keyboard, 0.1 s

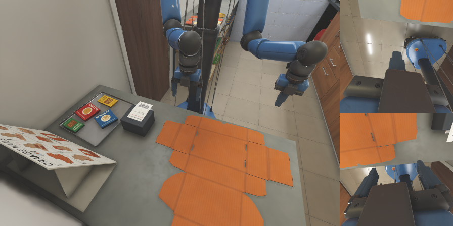R 63 441 521, 0 100 0, -95 0 32, 94. L 464 469 495, 0 100 0, -88 0 48, 0. Base. Camera 610, -1 73 68, 100 2 0

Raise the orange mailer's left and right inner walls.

B 15 4 0.9
